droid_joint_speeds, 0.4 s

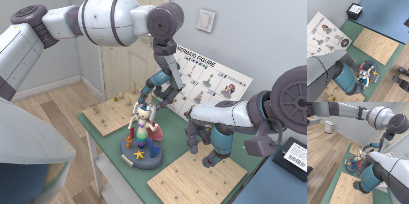R joints 149 55 -89 128 116 -62 -4, 517 -59 272, 0 -2 -100, 19 98 -2, 8, tips 21 38 153, 23 78 155, 9 54 92. L joints 143 52 -87 115 105 -98 40, 586 182 234, -51 23 -83, -76 34 56, 29, tips 21 -23 153, 22 -91 155, 9 -54 93. Torso joints 293. Camera 239 -167 609, 57 56 -60, 74 -67 8

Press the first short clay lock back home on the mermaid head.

[0.00, 0.00, 0.00, 0.00, 0.00, 0.00, 0.00, 0.94, 0.000, 0.000, 0.000, 0.000, 0.000, 0.000, 0.000, 0.000, 0.000, 0.02, 0.00, -0.03, 0.01, 0.00, 0.02, 0.00, 0.86, 0.000, 0.000, 0.000, 0.000, 0.000, 0.000, 0.000, 0.000, 0.000, -0.001]
